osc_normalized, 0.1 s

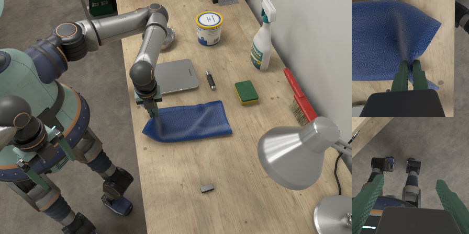R 315 -95 237, 0 0 -100, 0 -100 0, 80. L 317 268 65, -6 13 -99, -77 -63 -4, 6. Camera 786 -198 889, -38 48 -79, 83 56 -6

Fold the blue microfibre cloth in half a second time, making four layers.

[0.000, 0.000, 0.000, 0.000, 0.000, 0.000, -1.00, 0.093, 0.081, 0.064, -0.020, -0.011, 0.001, 0.88]
